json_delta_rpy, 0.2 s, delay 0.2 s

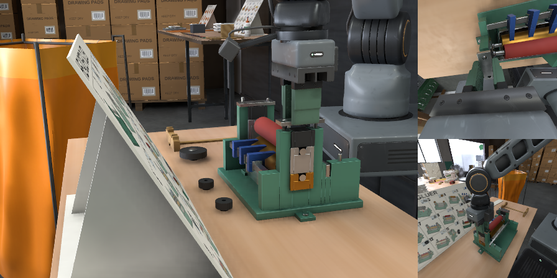R 322 384 150, -1 0 -100, 18 -98 -1, 21. Base. Camera 490 1069 297, -5 -97 -25, -100 6 -3

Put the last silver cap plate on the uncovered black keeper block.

{"arm": {"position": {"x": 0.1, "y": 0.1, "z": -2.6}, "grip": 0.11}}
